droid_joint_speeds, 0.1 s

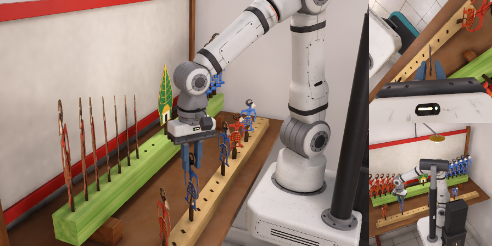R joints -54 3 122 0 55 -89, 280 310 1010, -1 0 -100, 60 80 0, 22. Torso joints 447. Base. Camera -90 1073 1468, 42 -82 -38, -89 -46 0

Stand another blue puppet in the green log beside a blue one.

[0.00, 0.01, -0.01, 0.00, 0.00, 0.00, 1.00, 0.000, 0.000, 0.000, 0.00]
